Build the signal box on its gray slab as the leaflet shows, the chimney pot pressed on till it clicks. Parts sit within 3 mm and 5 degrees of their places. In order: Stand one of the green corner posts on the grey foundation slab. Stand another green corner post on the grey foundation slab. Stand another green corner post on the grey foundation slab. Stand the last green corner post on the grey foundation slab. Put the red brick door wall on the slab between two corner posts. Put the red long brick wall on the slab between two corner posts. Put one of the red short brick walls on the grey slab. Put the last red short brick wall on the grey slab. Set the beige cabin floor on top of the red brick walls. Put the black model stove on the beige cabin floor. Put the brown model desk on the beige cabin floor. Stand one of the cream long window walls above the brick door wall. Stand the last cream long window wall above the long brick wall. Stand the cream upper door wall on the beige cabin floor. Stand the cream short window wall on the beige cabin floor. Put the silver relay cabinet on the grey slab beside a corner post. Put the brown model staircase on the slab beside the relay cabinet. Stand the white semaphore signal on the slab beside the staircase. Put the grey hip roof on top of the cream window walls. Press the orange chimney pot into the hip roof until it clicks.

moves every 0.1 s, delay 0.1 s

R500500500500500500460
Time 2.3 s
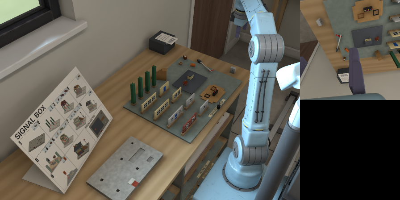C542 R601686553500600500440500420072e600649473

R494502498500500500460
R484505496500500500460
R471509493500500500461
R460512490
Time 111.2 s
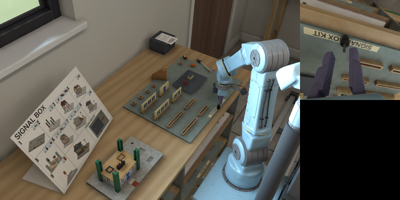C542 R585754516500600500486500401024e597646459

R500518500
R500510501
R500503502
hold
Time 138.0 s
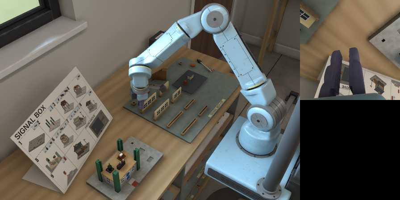C542 R495734494501600500536500407013e560636504

R514507539500482500500e515506525
R514507538500481500500
R513508539500482500500
R513507538500483500500
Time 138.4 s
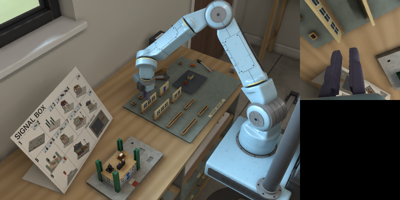C542 R502738513501600500564500423013e569640518

R512508535501483500500
R508511524501488500500
R504514513500494500500
R501510505
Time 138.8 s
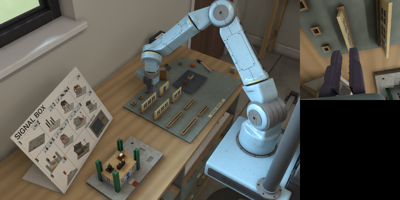C542 R507741525501600501578500437013e572642523

hold
hold
hold
R500505500
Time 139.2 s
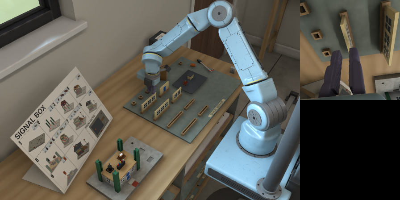C542 R507744526501600500579500438013e572644524

R500511500
R500515500
R500516500
R500515500
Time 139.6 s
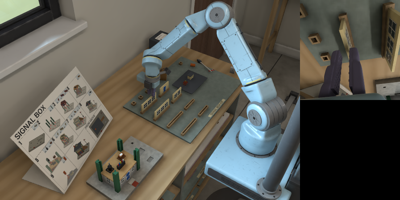C542 R507750526501600500579500438013e569647526

R500512500
R499506501
R498502501
hold
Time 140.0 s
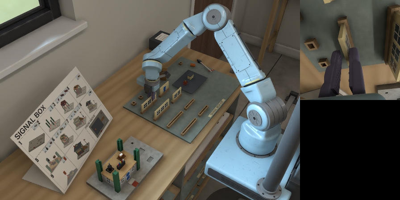C542 R507753527501600500579500438013e568648527

hold
R500500500500500500487
hold
hold
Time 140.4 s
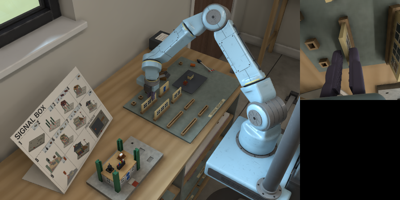C542 R506753527501600500579500438005e568649527

hold
hold
hold
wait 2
R500490500
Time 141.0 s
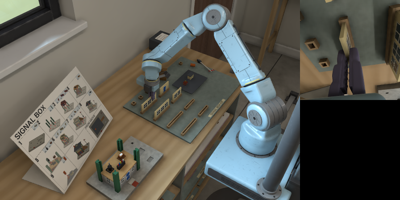C542 R506753527501600500579500438004e568649527

R500479500
R500467496e513485493
R498460490
R496459478500499500500
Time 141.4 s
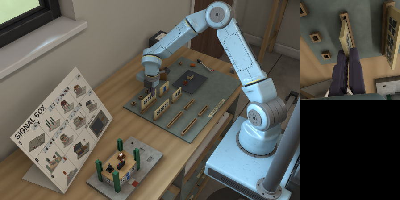C542 R506745526501600501579500438004e571644525

R493462465
R491471456
R490479452
R489484449
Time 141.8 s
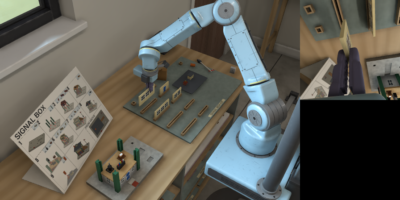C542 R503728510500600501579500439004e572634512

R490487448499499500500
R490488447e488495480
R490489448e487497481
R489488447e486497478
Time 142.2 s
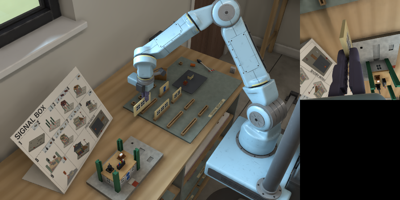C542 R498722487500600500580500440004e566631502

R489488447e485498477
R490488447e485500476
R489488447500499500500e484501476
R489488447
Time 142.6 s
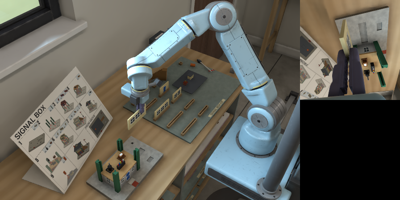C542 R494717467500600500580500440004e561631495

R490488448
R490489449
R490491448
R490502450
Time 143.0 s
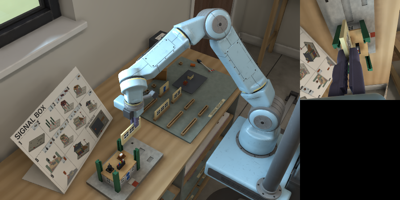C542 R488711441500600501580500440004e552633480

R492513458499499500500
R495519474
R498520489e487511497
R499513498e493507501
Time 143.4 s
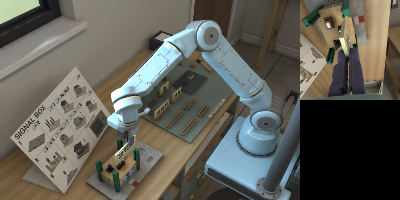C542 R485717426500600500581500441004e544638474

Re498502501
hold
hold
R500500500
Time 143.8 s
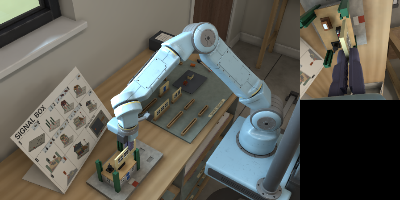C542 R485719426500600500581500441004e543639474

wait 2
R500502500
R500504500
R500505500501501500500
R500504500
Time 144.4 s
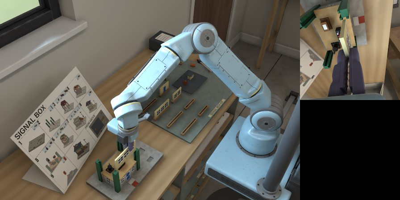C542 R485720426500600500580500441004e543639474

R500504500
R500505500
R500505500
R500504500
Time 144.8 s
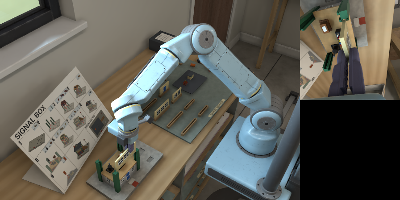C542 R485722426500600501580500440004e542640474

hold
hold
hold
R500507500
R500515500
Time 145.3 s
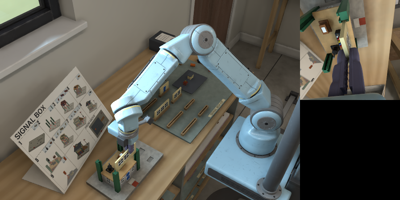C542 R485723426500600501580500440004e542640474

R500520500
R500520500
R500518500
R500514500
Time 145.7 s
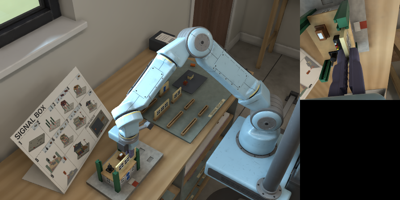C542 R485731426500600501580500440004e539643474

R500509500
R500506500
R500503500
hold
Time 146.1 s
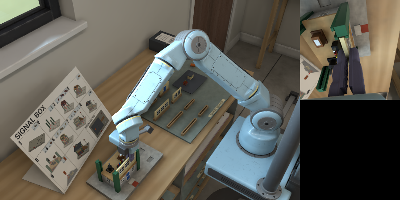C542 R485735426500600501580500440004e537645474

hold
R500500500500499500510
R500500500500499500507
hold
